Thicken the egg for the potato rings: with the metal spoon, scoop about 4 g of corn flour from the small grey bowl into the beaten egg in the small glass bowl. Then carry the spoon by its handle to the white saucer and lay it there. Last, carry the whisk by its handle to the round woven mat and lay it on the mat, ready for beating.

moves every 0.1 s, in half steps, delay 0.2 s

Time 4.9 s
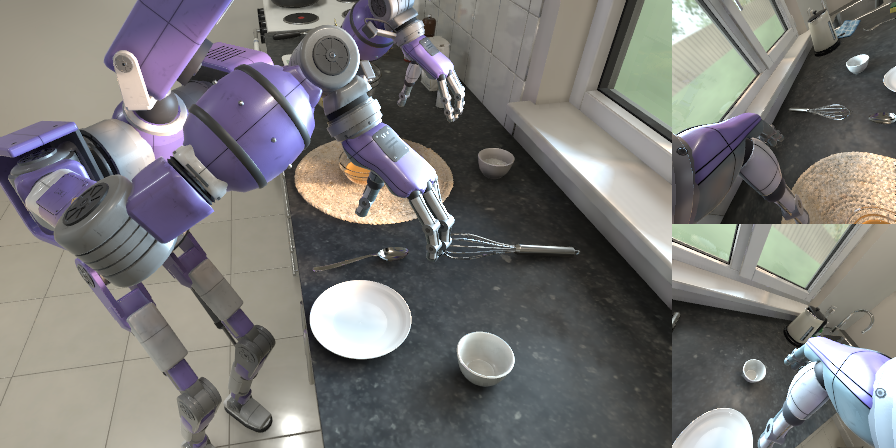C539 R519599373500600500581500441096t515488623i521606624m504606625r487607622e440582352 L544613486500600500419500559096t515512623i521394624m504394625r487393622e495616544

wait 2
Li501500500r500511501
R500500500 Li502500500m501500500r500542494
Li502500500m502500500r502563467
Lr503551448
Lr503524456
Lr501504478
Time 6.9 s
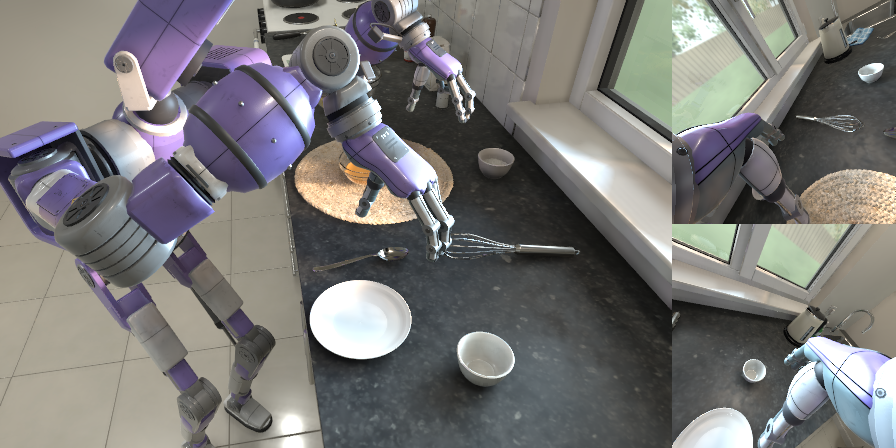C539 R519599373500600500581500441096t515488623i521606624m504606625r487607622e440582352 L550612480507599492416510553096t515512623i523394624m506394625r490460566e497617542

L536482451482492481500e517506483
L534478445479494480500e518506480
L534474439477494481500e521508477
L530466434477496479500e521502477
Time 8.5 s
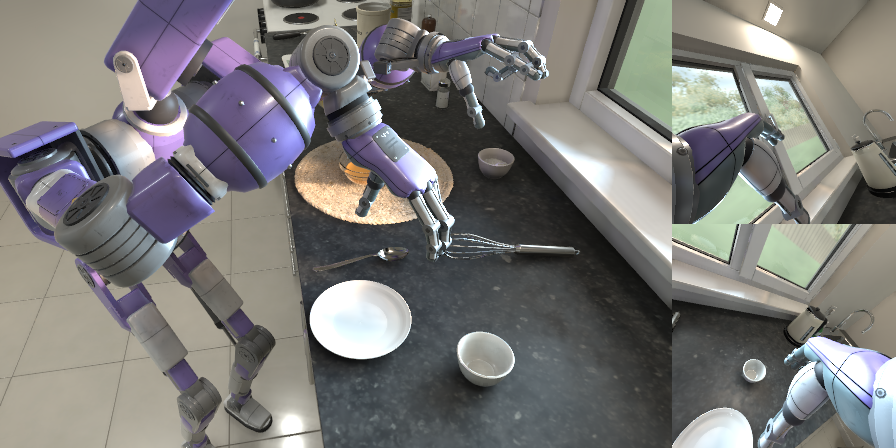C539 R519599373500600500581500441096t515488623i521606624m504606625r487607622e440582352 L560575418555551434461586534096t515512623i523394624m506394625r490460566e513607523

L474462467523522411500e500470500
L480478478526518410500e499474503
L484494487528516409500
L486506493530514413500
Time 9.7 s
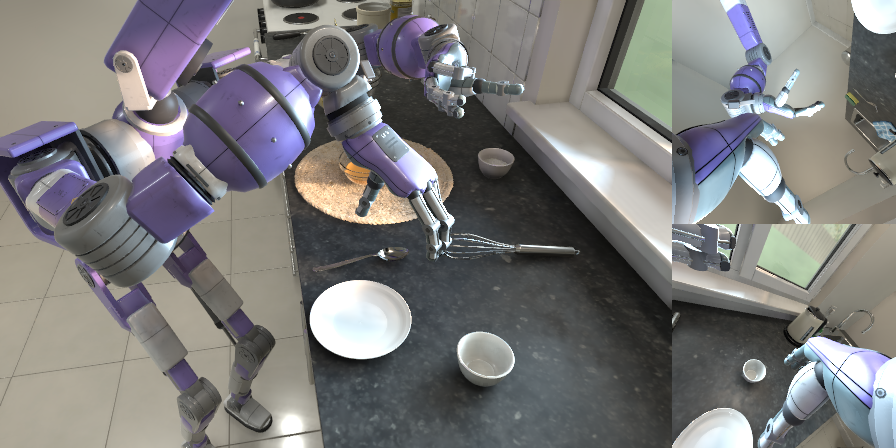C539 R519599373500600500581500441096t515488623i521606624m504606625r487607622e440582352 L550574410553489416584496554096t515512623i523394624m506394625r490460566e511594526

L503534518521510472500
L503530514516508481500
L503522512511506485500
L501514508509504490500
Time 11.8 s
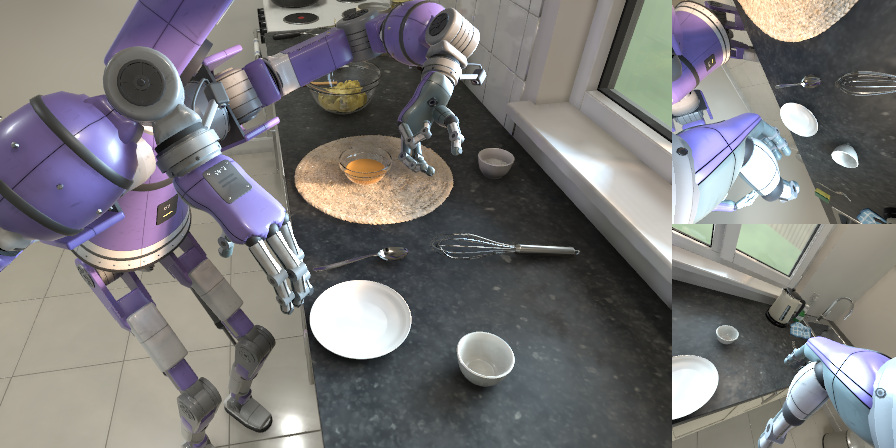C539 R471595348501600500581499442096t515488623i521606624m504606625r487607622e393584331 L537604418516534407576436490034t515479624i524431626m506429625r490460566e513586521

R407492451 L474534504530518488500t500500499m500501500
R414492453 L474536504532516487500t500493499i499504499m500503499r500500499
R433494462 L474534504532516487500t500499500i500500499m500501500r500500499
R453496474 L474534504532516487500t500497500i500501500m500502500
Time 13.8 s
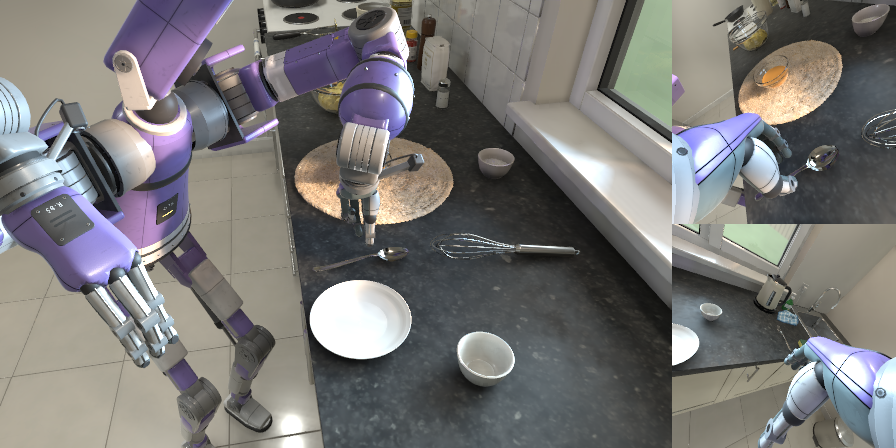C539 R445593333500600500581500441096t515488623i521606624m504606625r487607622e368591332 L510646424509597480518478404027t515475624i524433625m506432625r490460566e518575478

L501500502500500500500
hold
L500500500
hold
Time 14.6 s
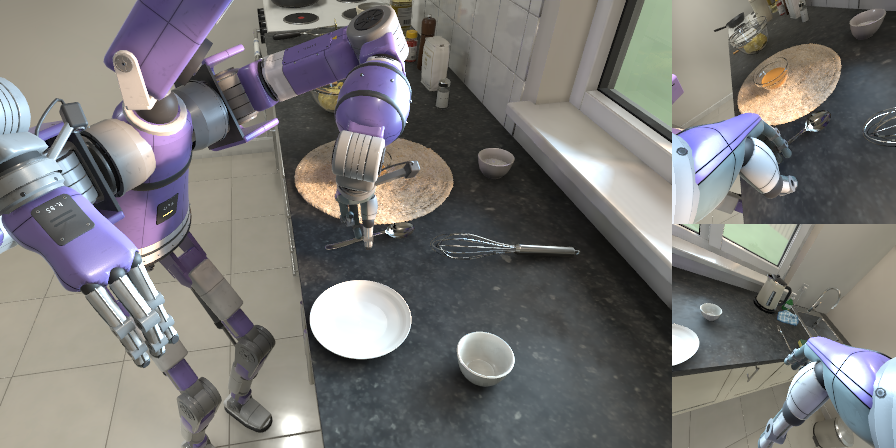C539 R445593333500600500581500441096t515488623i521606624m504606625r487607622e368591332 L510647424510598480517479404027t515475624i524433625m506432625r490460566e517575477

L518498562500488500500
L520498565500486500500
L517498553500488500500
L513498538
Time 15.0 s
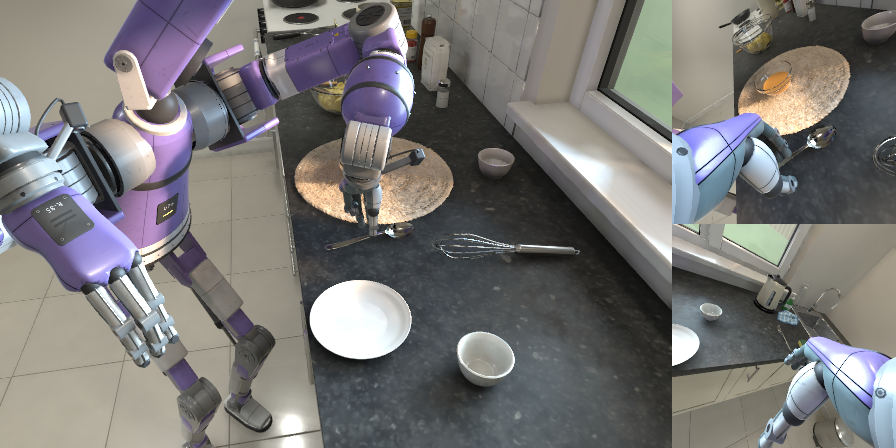C539 R445593333500600500581500441096t515488623i521606624m504606625r487607622e368591332 L514646436511597481525479406027t515475624i524433625m506432625r490460566e518576489

L506498521503496501500
hold
hold
hold
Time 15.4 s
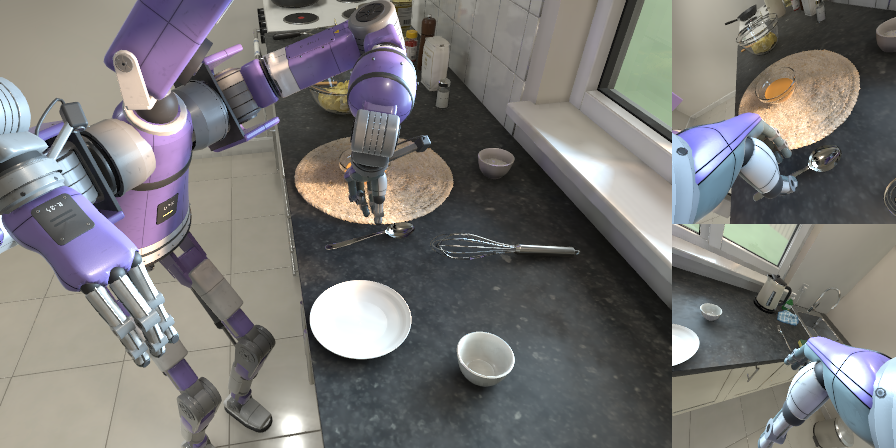C539 R445593333500600500581500441096t515488623i521606624m504606625r487607622e368591332 L515646441512598482528479406027t515475624i524433625m506432625r490460566e518577494

L503520497500502500500
L505538491500504500500e505508485
L506546489500506500500
L505542491
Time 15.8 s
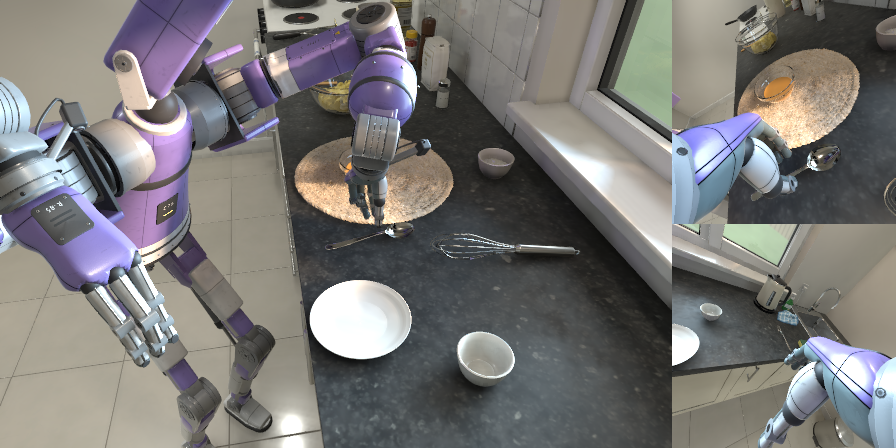C539 R445593333500600500581500441096t515488623i521606624m504606625r487607622e368591332 L516650440511598482527480406027t515475624i524433625m506432625r490460566e519578493

L502534495
L501522497
L501512497
L501508497
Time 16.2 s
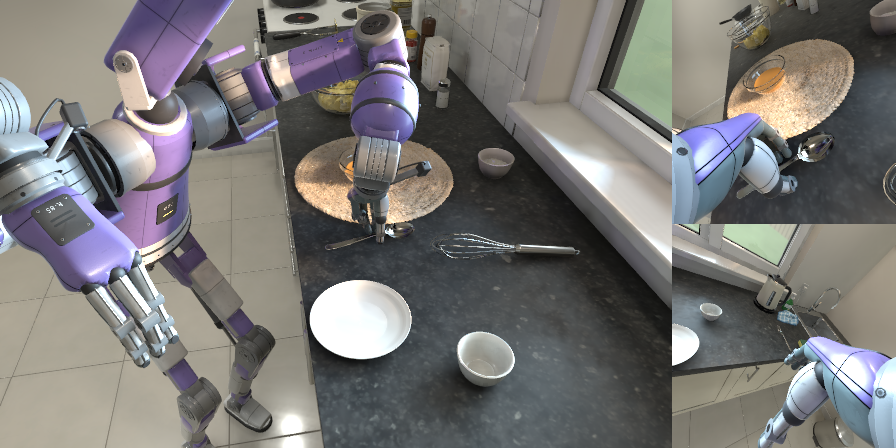C539 R445593333500600500581500441096t515488623i521606624m504606625r487607622e368591332 L516657439511598482525480405027t515475624i524433625m506432625r490460566e520581490

hold
Lm501500501
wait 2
L502498499
L501494497
hold
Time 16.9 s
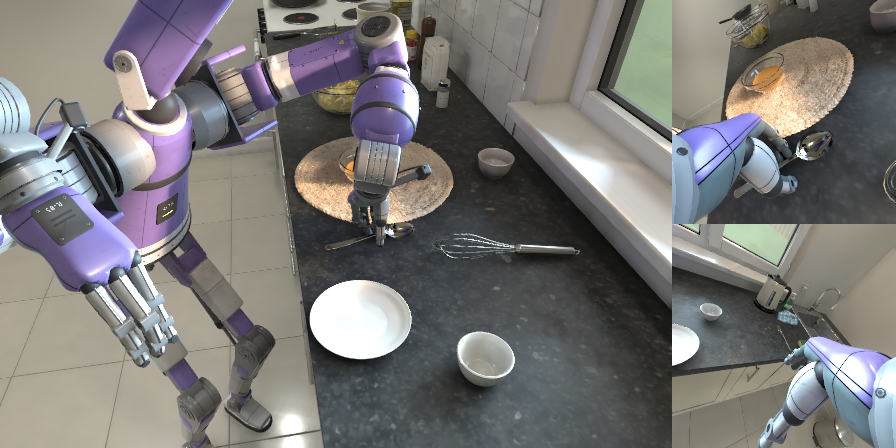C539 R445593333500600500581500441096t515488623i521606624m504606625r487607622e368591332 L516658438511598482525480405027t515475624i524433625m507433625r490460566e520581490

hold
hold
Lt500491500
Lt503479495
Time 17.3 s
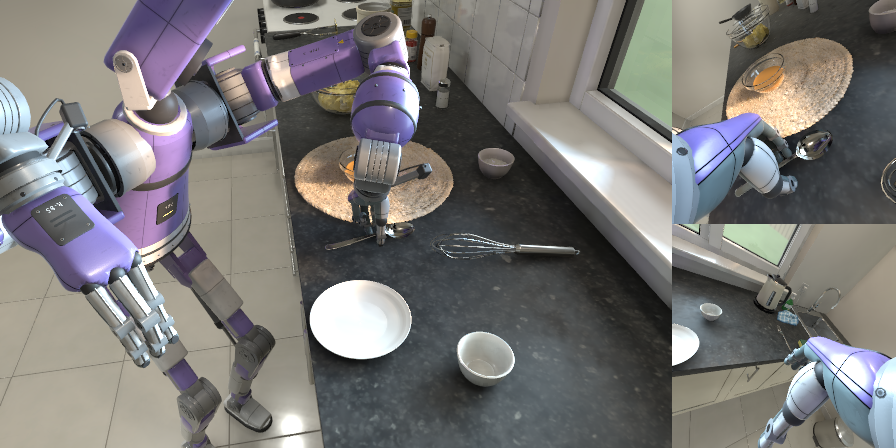C539 R445593333500600500581500441096t515488623i521606624m504606625r487607622e368591332 L517657438511598482525480405027t515475624i524432625m507432626r490460566e520581490

Lt503478493
Lt504478491
Lt503483492
Lt503486494
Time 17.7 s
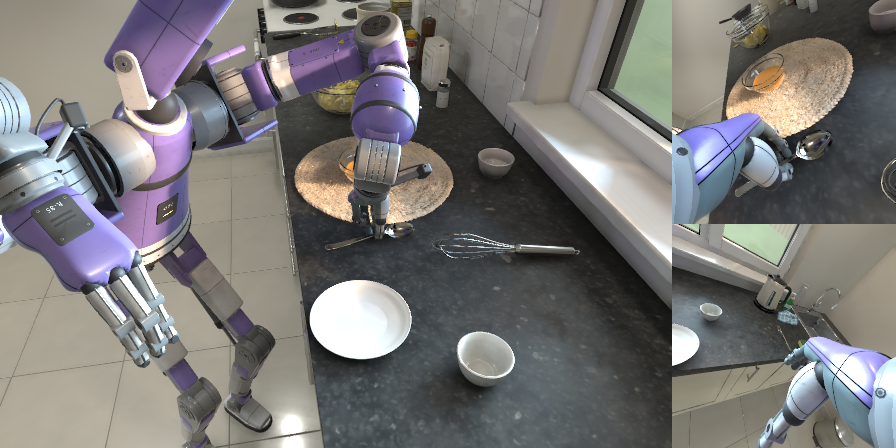C539 R445593333500600500581500441096t515488623i521606624m504606625r487607622e368591332 L517657438511598482525479405004t518452618i524432625m507432626r490460566e520581490

Lt502488494
Lt501488494
hold
Lt501491495i500504499
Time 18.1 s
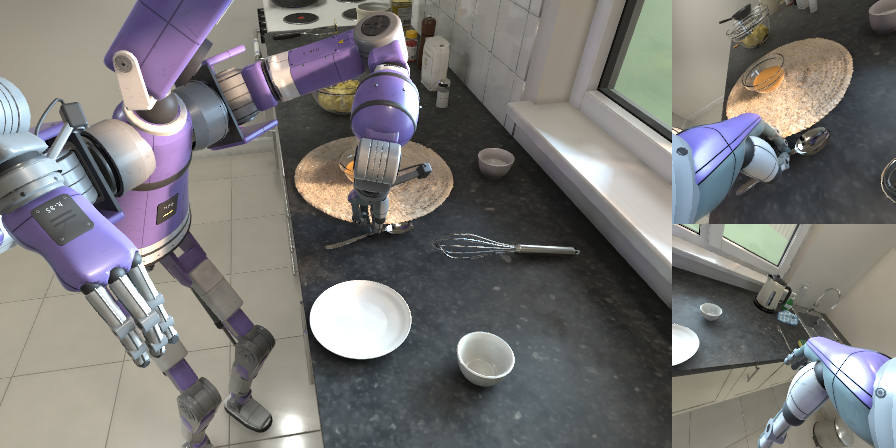C539 R445593333500600500581500441096t515488623i521606624m504606625r487607622e368591332 L517657438511598482525479405000t520442615i524429626m507429627r490460566e520581490

Lt501493496m499505498
Lm499506498
L500498500
L500482500
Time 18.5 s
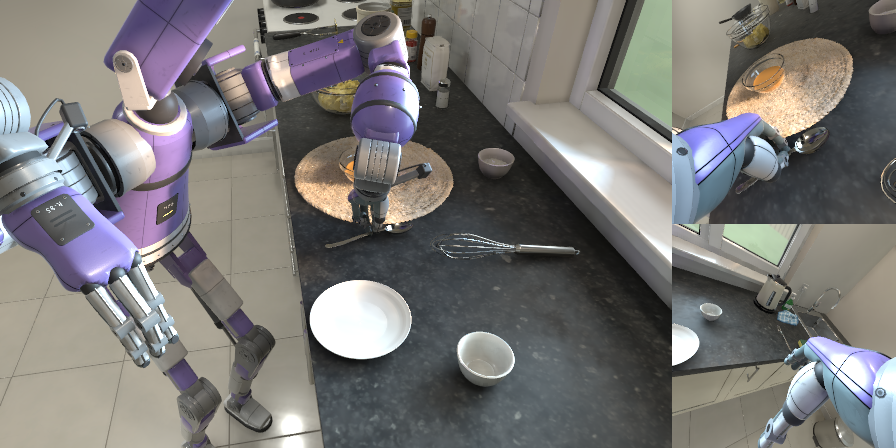C539 R445593333500600500581500441096t515488623i521606624m504606625r487607622e368591332 L517657438511598482525480405000t520441615i524429626m507428627r490460566e520581490

L500462500
L500446500
L500438500m500501500
L500434500e487468510
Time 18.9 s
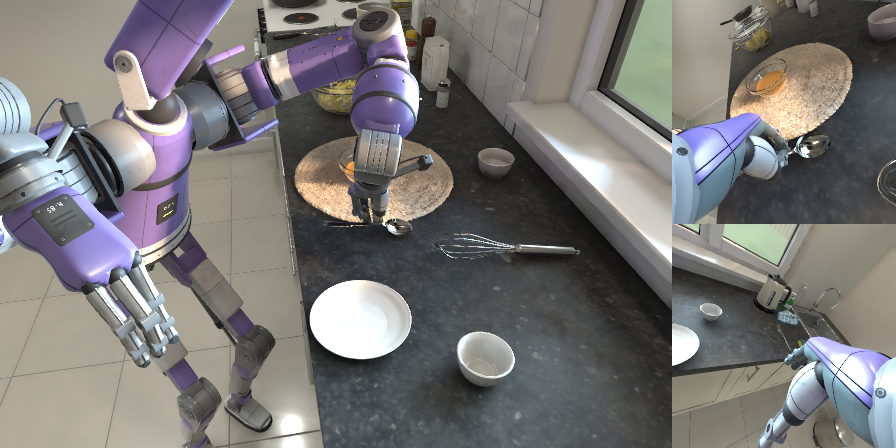C539 R445593333500600500581500441096t515488623i521606624m504606625r487607622e368591332 L517650438511598482525479405000t520438613i524429626m506432625r490460566e519578491

L500440500e488470507
L500450500e489476504
L500464500
L500482500
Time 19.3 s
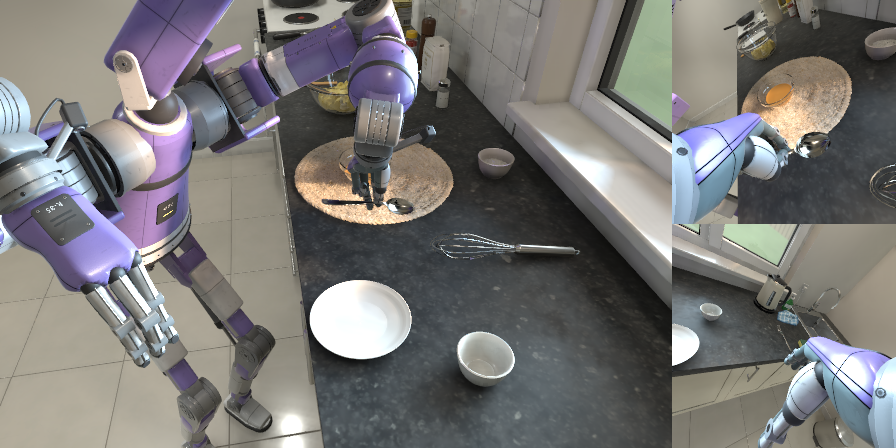C539 R445593333500600500581500441096t515488623i521606624m504606625r487607622e368591332 L517637438511598482525479406000t520438613i524429626m506431626r490460566e516572493

hold
hold
L519500520499510498500
L538498545497520497500
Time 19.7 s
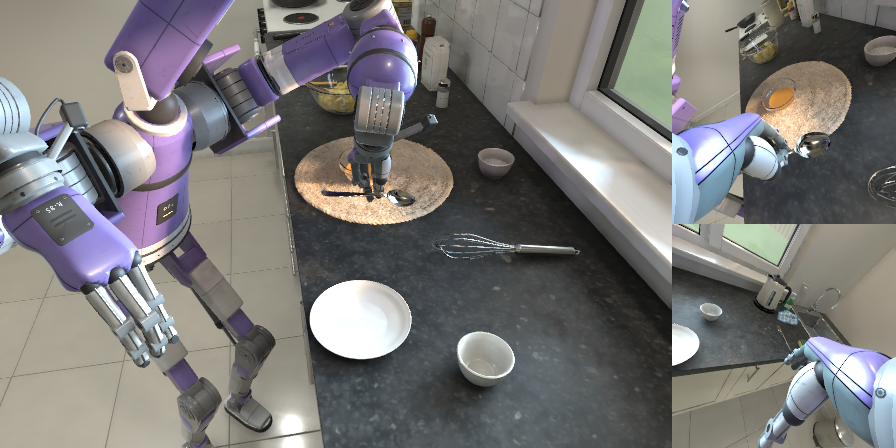C539 R445593333500600500581500441096t515488623i521606624m504606625r487607622e368591332 L517635438511598482525479405000t520438613i524429626m506431626r490460566e516571493

L552496565497528497500
L559494573497530497500
L565492577499532496500e483526587
L568494583496534495500e478540591
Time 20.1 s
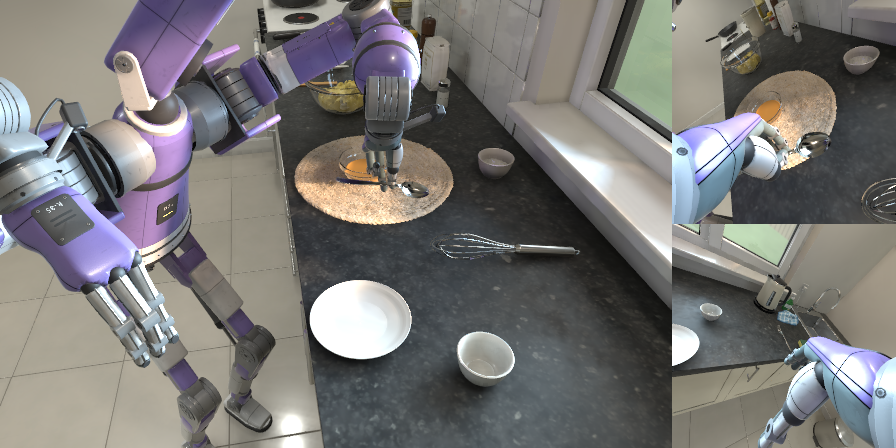C539 R445593333500600500581500441096t515488623i521606624m504606625r487607622e368591332 L526634450509597477508477403000t520438613i524429626m506431626r490460566e515576507

L568494583496536495500e477552587
L568494585498536494500e474558579
L569494580498534494500e471552568
L566494579500534496500e472554559
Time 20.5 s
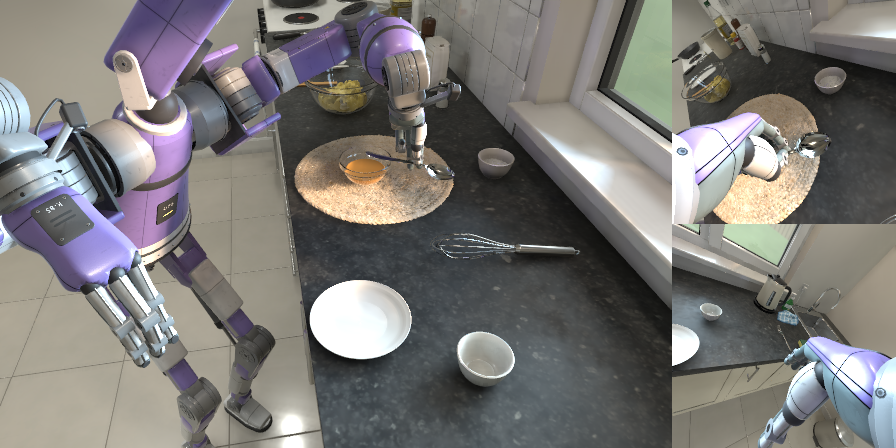C539 R445593333500600500581500442096t515488623i521606624m504606625r487607622e368591332 L541633467505596472482474405000t520438613i524429626m506431626r490460566e510586526

L565496575503532497500
L560500569509528494500
L552502555515526494500
L545502542522522496500
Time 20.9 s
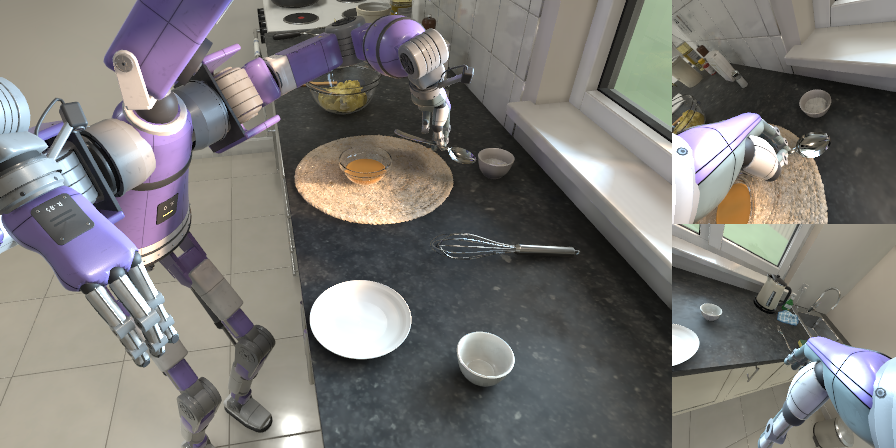C539 R445593333500600500581500441096t515488623i521606624m504606625r487607622e368591332 L554632483501596473460476412000t520438613i524429626m506431626r490460566e504595536

L540506536528520495500
L537508528532518494500
L535508527532518494500
L534508525532516494500
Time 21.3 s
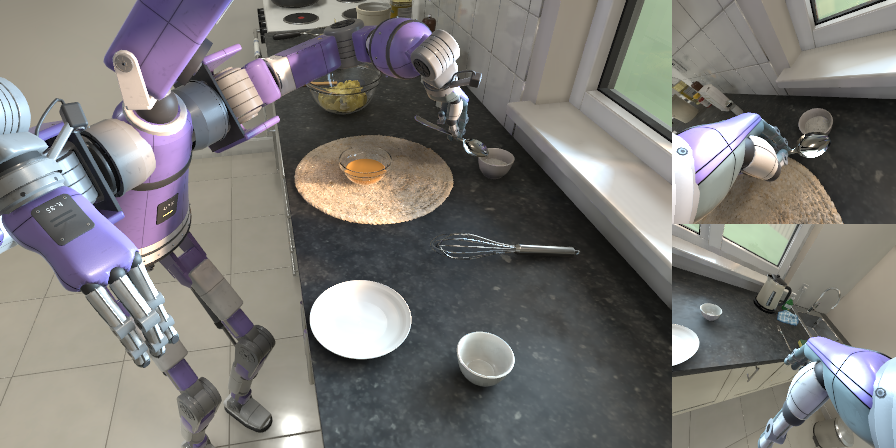C539 R445593333500600500581500441096t515488623i521606624m504606625r487607622e368591332 L562634492500600492446494416000t520438613i524429626m506431626r490460566e505595535

L532510526532516494500
L535510527532518494500
L533510528532518494500
L532510526532516494500
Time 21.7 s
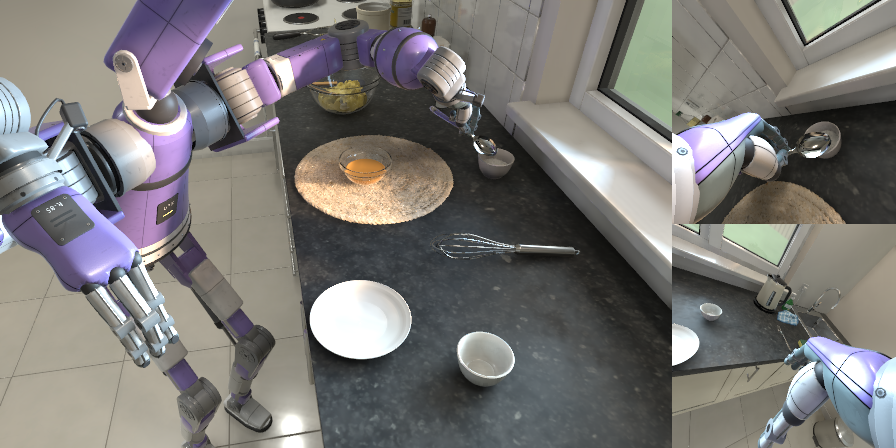C539 R445593333500600500581500441096t515488623i521606624m504606625r487607622e368591332 L570635499505599515436515425000t520438613i524429626m506431626r490460566e506596533

L529510523528514495500
L525510520525512497500
L519506516518510497500
L513504512514508497500
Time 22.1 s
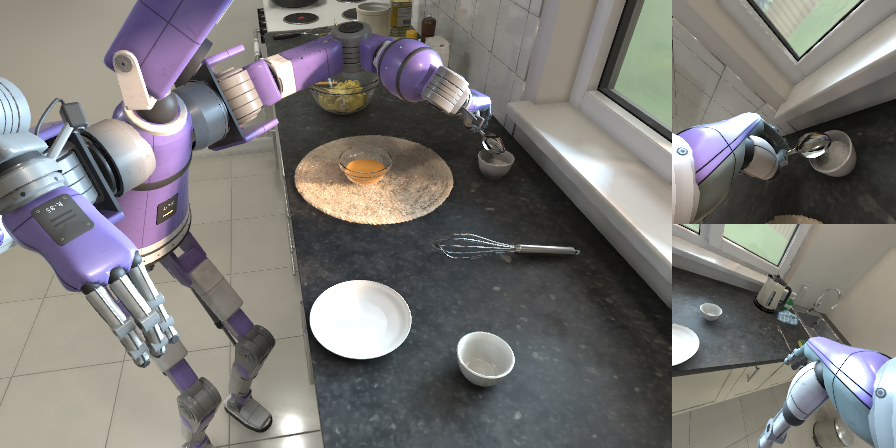C539 R445593333500600500581500441096t515488623i521606624m504606625r487607622e368591332 L576637505510593535429531437000t520438613i524429626m506431626r490460566e507597532

L505502507507504497500
hold
L500500500
hold
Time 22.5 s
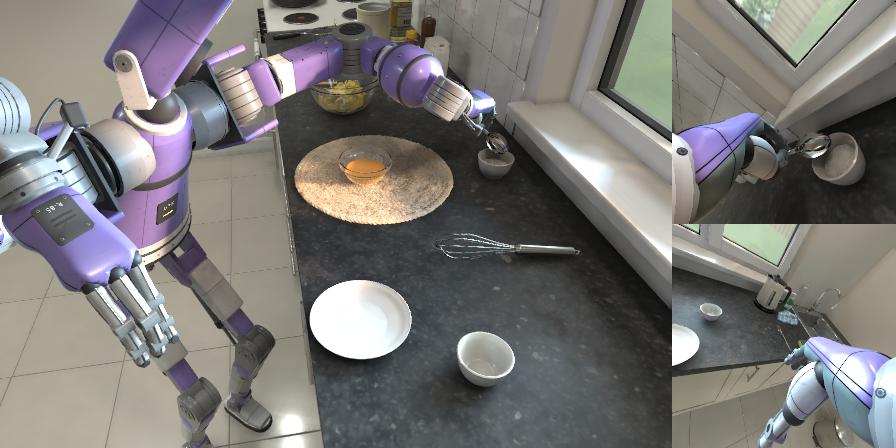C539 R445593333500600500581500441096t515488623i521606624m504606625r487607622e368591332 L578638507513591540428536441000t520438613i524429626m506431626r490460566e507597532

L500502500
L501512502507504497500
L501524504515510494500
L502532506519512493500e499504498
L502534506519512494500
L502528499
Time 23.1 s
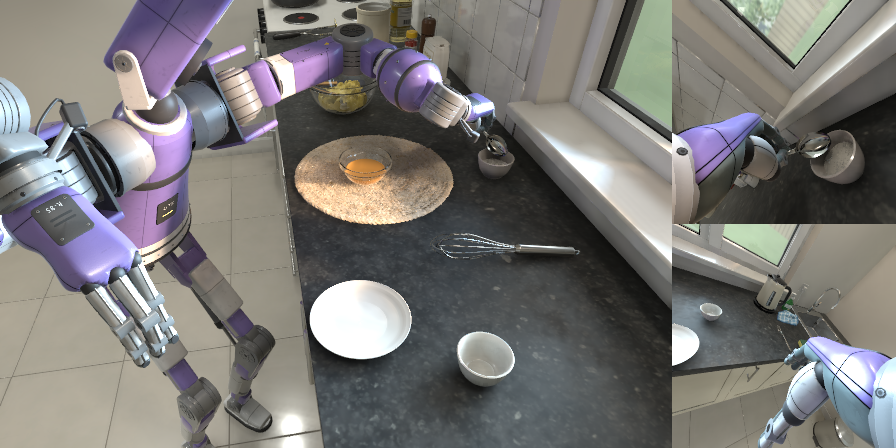C539 R445593333500600500581500441096t515488623i521606624m504606625r487607622e368591332 L578641507517587546426542447000t520438613i524429626m506431626r490460566e507598533

L499524496504502500500
L498516494498496505500
L497512493494494507500
L496506491490492506500
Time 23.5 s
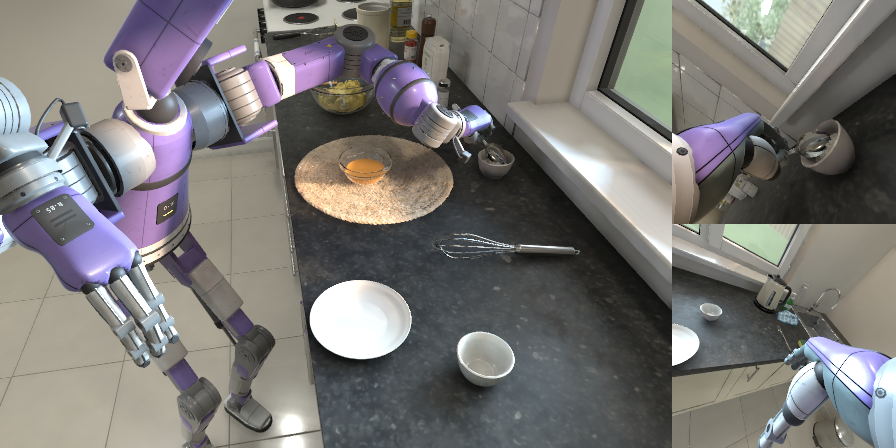C539 R445593333500600500581500441096t515488623i521606624m504606625r487607622e368591332 L579647508520583551425547454000t520438613i524429626m506431626r490460566e508598531

L494502490486490508500
L492500490484488509500
L494498490484488509500
L496498491485488510500
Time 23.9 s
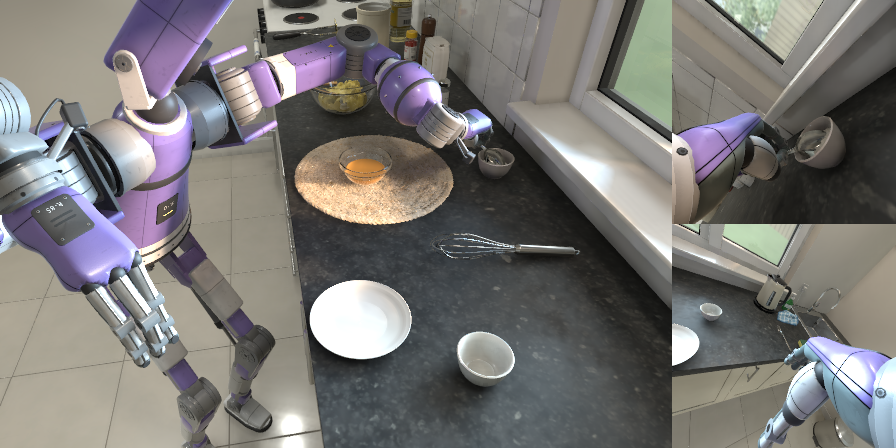C539 R445593333500600500581500441096t515488623i521606624m504606625r487607622e368591332 L577648505512589545426538445000t520438613i524429626m506431626r490460566e509598529

L498496490487490512500
L498494490487490512500
L498492490486488512500
L500494494483488511500
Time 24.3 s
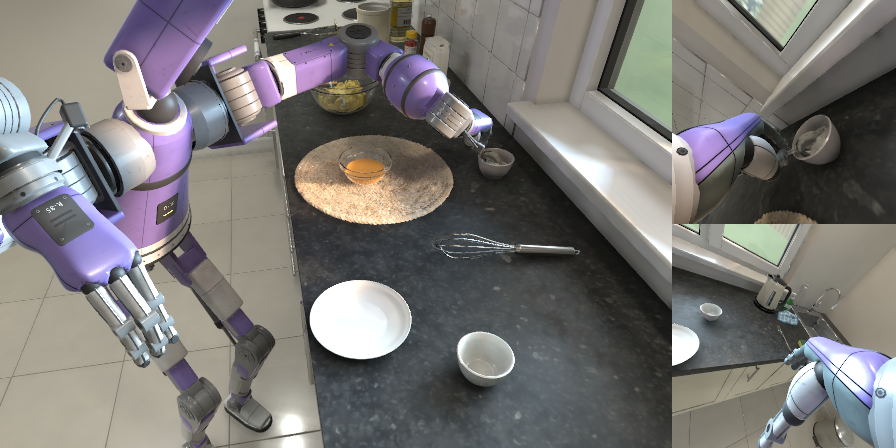C539 R445593333500600500581500441096t515488623i521606624m504606625r487607622e368591332 L576648503502593536428526436000t520438613i524429626m506431626r490460566e511596528

L500494496480488510500
L499494498478488509500
L500494500476488510500
L501496502476488510500
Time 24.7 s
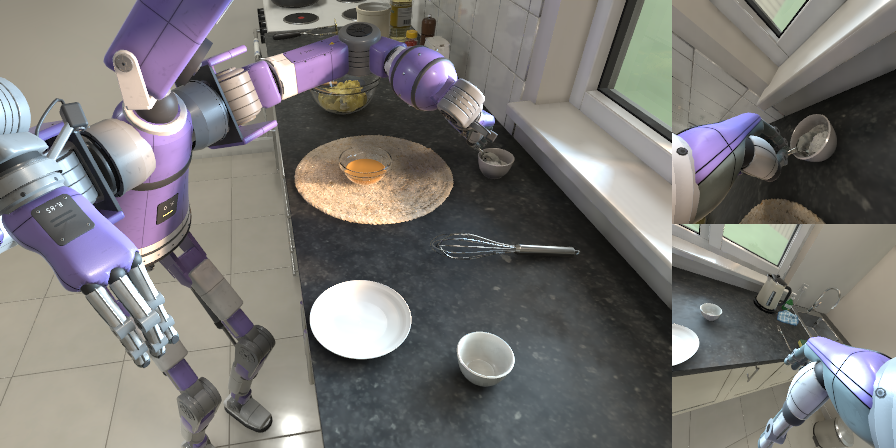C539 R445593333500600500581500441096t515488623i521606624m504606625r487607622e368591332 L575647501491597523433511427000t520438613i524429626m506431626r490460566e511595527

L503496501478488509500
L501496502476486510500t500494496
L501494502476488510500t500493496
L501494504476488510500t500492495
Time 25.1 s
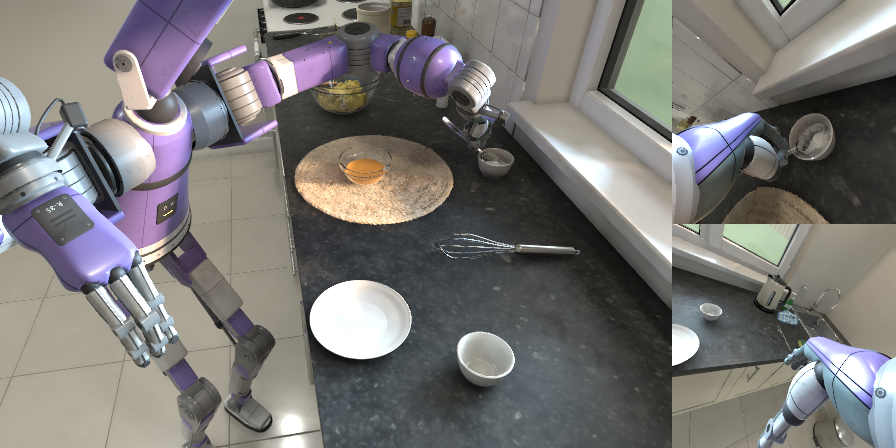C539 R445593333500600500581500441096t515488623i521606624m504606625r487607622e368591332 L575646500483598505440494420000t520438613i524429626m506431626r490460566e510595528

L501494504475490512500t500493496
L501494504475490512500i499506499
L501494504476490510500i499507499
L500496504476490510500
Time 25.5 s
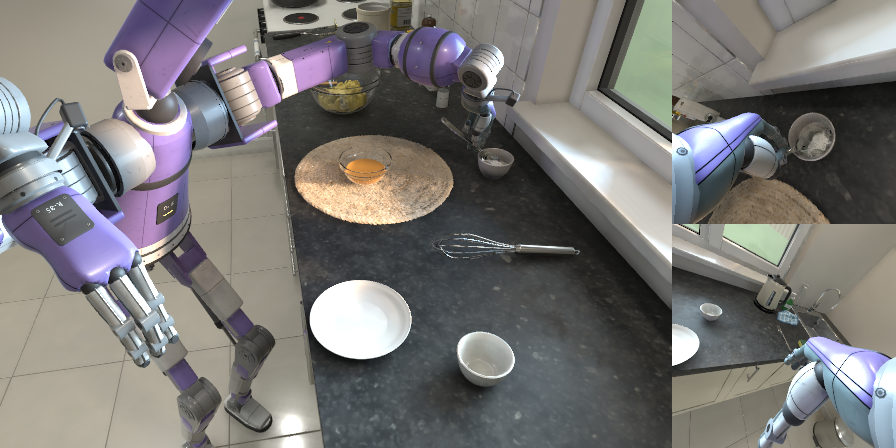C539 R445593333500600500581500441096t515488623i521606624m504606625r487607622e368591332 L575645500476596485448474419000t520436613i524428626m506431626r490460566e510595528

L498498505475492508500
L499500507472492505500
L497500508470494501500
L497500508472494500500
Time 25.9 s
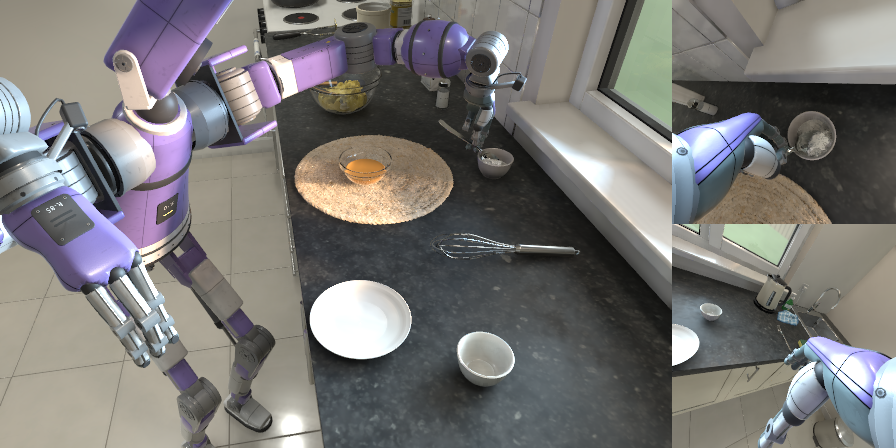C539 R445593333500600500581500441096t515488623i521606624m504606625r487607622e368591332 L575644500471589466456456422000t520436613i524427626m506431626r490460566e509596530

L497500508472494500500
L499498509471496499500
L503498512471498497500
L506492515474498493500
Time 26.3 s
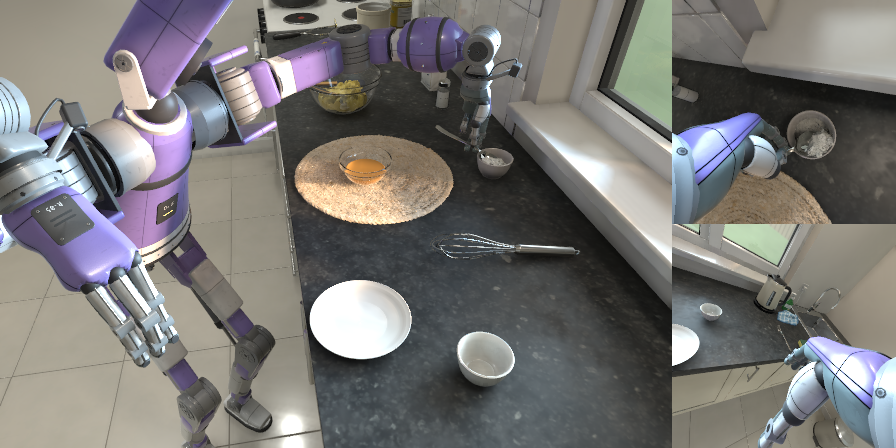C539 R445593333500600500581500441096t515488623i521606624m504606625r487607622e368591332 L575643501473580446459440431000t520436613i524427626m506431626r490460566e505599535

L509486516477498492500
L509484516481500490500
L508486514487500490500
L506492509493500494500
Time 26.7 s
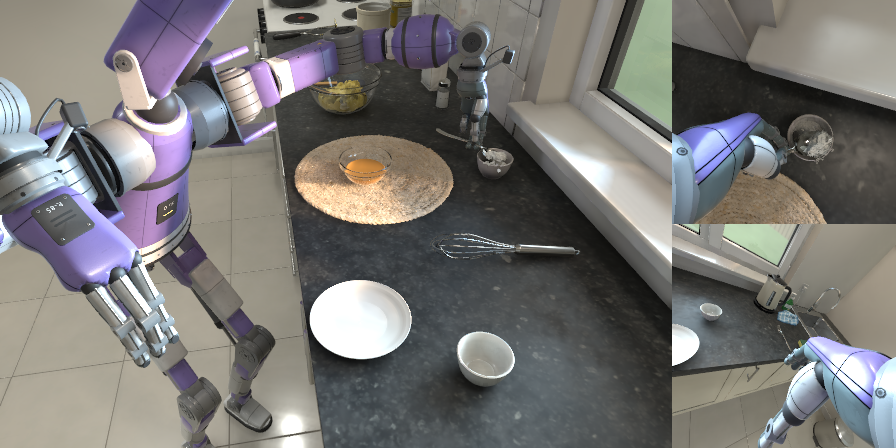C539 R445593333500600500581500441096t515488623i521606624m504606625r487607622e368591332 L576641504477570432457430443000t520436613i524427626m506431626r490460566e502600539

L501496502
hold
L500500500
hold
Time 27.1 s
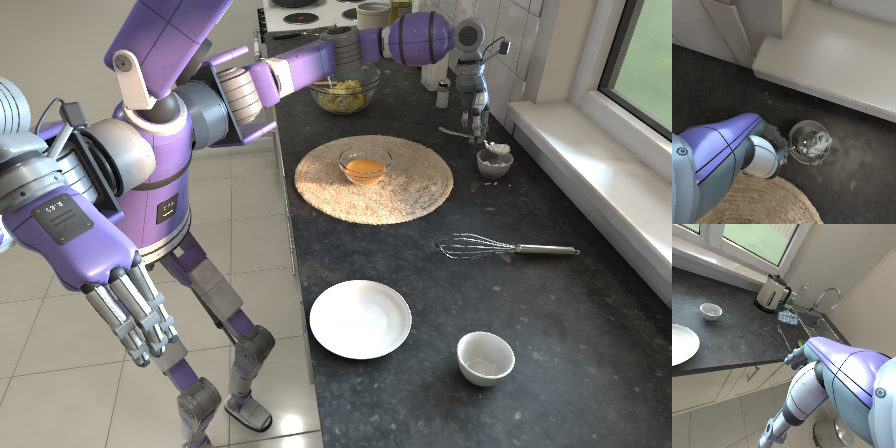C539 R445593333500600500581500441096t515488623i521606624m504606625r487607622e368591332 L577639505479567429454429446000t520436613i524427626m506431626r490460566e501601540

hold
hold
hold
hold
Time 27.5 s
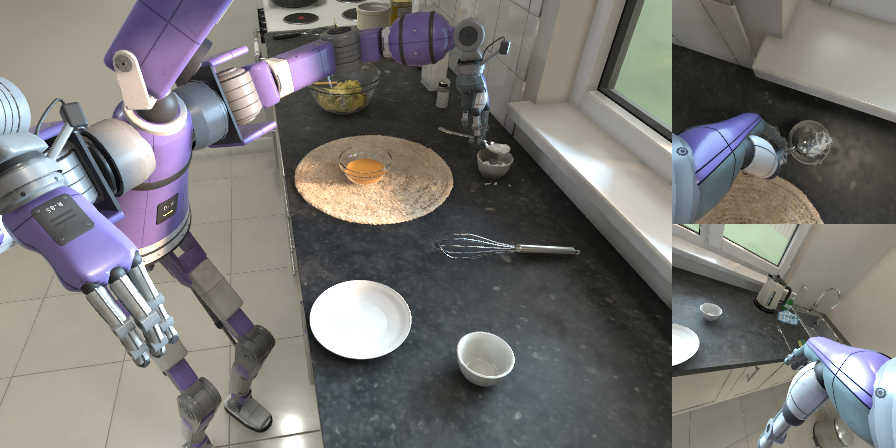C539 R445593333500600500581500441096t515488623i521606624m504606625r487607622e368591332 L577639505479568429454429446000t520436613i524427626m506431626r490460566e501600540

hold
L474496500497500499500
L446492500
L425490502496500500500
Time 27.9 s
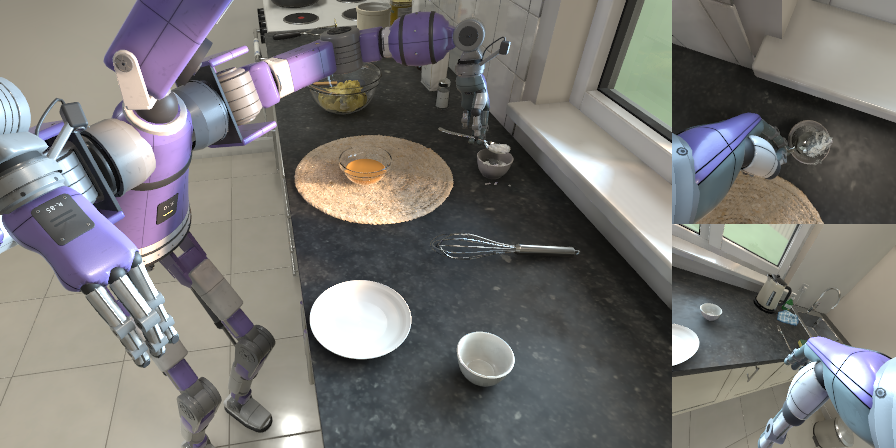C539 R445593333500600500581500441096t515488623i521606624m504606625r487607622e368591332 L577639505479567429454429446000t520435613i524427626m506431626r490460566e500601541

Re500498500 L415488502494502500500e438538549
L408488500492502501500e431540547
L405488499492502501500
L402488503494502500500
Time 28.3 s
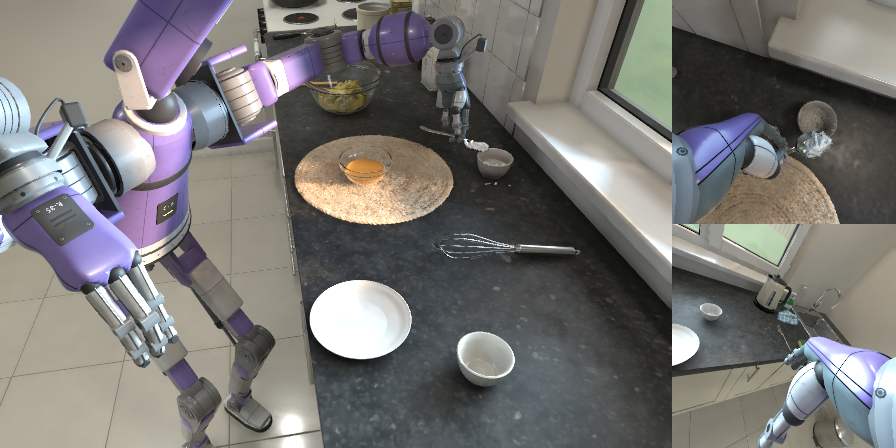C539 R445593333500600500581500441096t515488623i521606624m504606625r487607622e368591333 L560637505480565427453428449000t520435613i524427626m506431626r490460566e487608551

L399492502494504500500
L399496502e423520529
L403498500496504501500
L403502500
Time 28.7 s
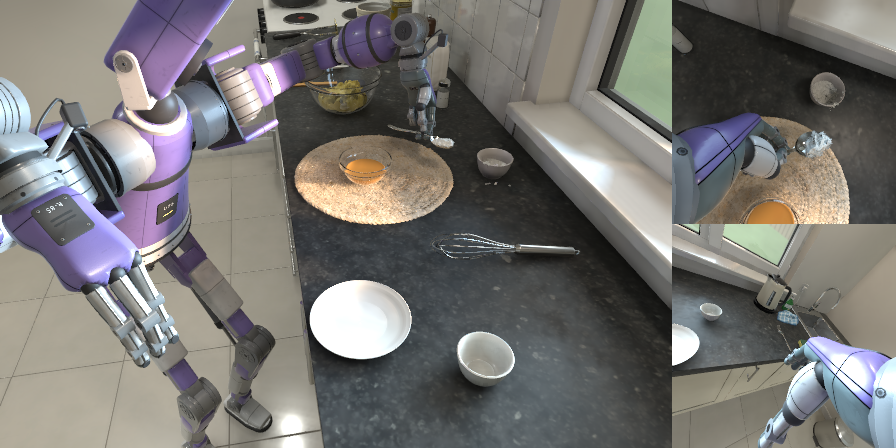C539 R445593333500600500581500441096t515488623i521606624m504606625r487607622e368591333 L540635505479562424452426452000t520436613i524427626m506431626r490460566e470615558

L403506500499504503500
L403508500499506503500e416508512
L405506499
L418504500499504507500
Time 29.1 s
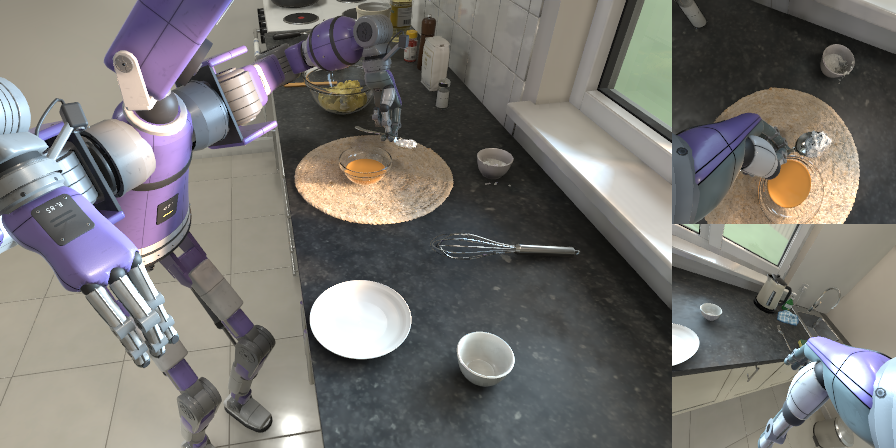C539 R445593333500600500581500441096t515488623i521606624m504606625r487607622e368591333 L519636505478561424451426454000t520435613i524427626m506431626r490460566e453618562

L434502501501502513500e453490502
L457498500502502521500e481462506
Re500500500 L476494499500502528500e503446507
L495492498499500530500e528444506
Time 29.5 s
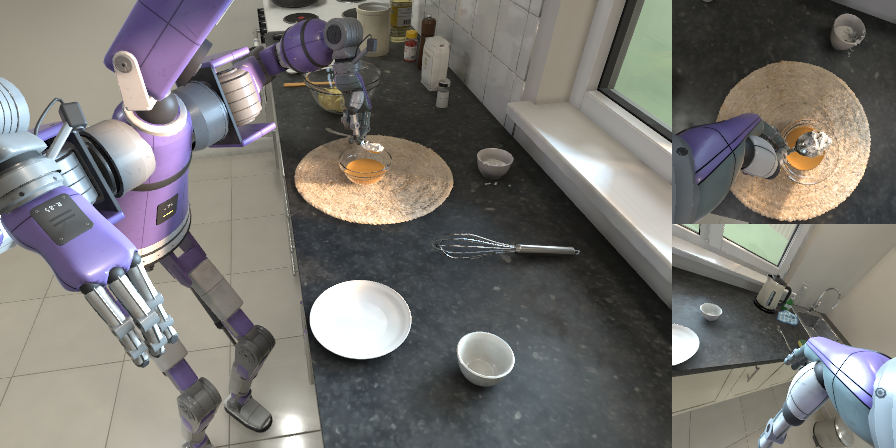C539 R445593333500600500581500442096t515488623i521606624m504606625r487607622e368591333 L503637504473560425455423455000t520435613i524427626m506431626r490460566e442615562

Re498498501 L506492500499498535500e540442503
L511494500495498536500e541446501
L511494500493496535500e540456497
L512492502490494534500e535456495
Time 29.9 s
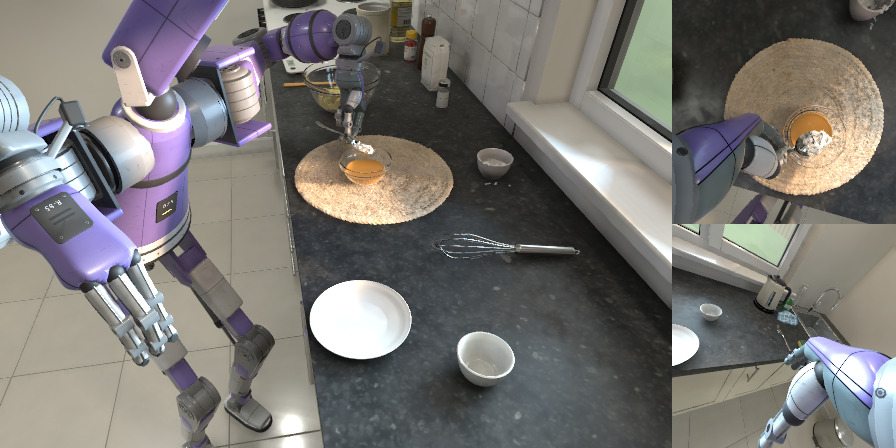C539 R445593333500600500581500441096t515488623i521606624m504606625r487607622e368591333 L501635504460552424475414455000t520435613i524427626m506431626r490460566e449604563

L510494503490494534500
L510494503490492534500
L510496503490492534500e530484494
L510498503490490534500e527476493
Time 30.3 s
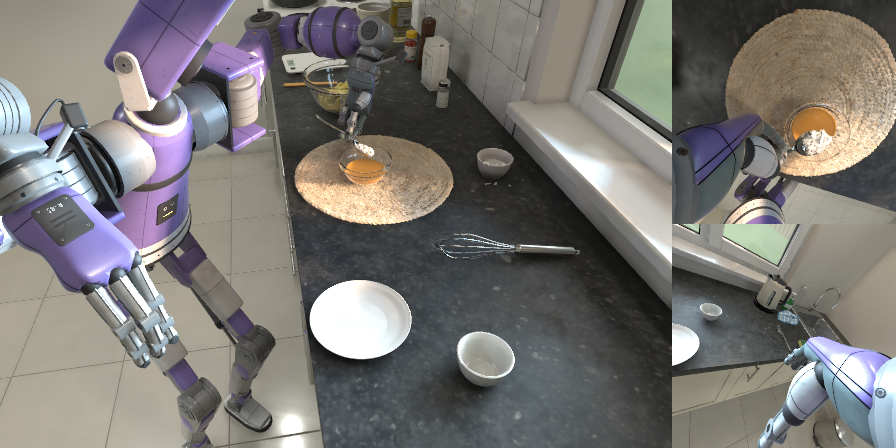C539 R445593333500600500581500441096t515488623i521606624m504606625r487607622e368591333 L503633504452535419499408461000t520435613i524427626m506431626r490460566e457598562

L509500501489490532500
L507500501489488532500
L507498501490488534500
L507500501492486533500
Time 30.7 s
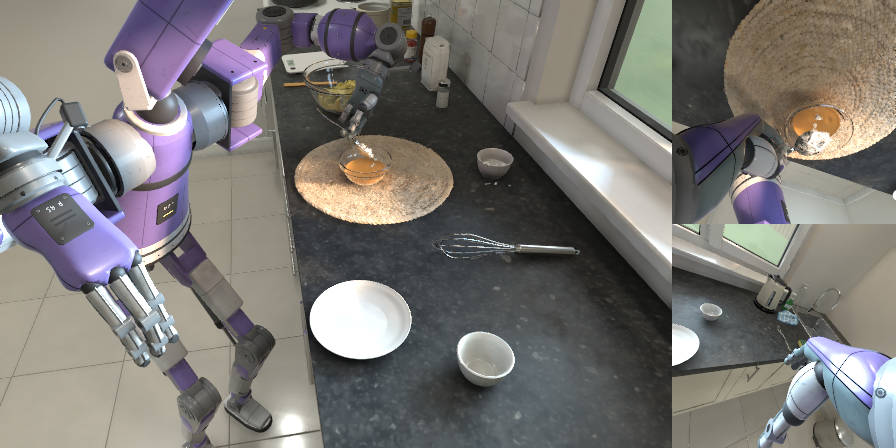C539 R445593333500600500581500441096t515488623i521606624m504606625r487607622e368591333 L505632504452516414525408469000t520435613i524427626m506431626r490460566e463595561

L507500501491486532500
L507500501491484532500
L506500500491484532500
L504500500491484532500
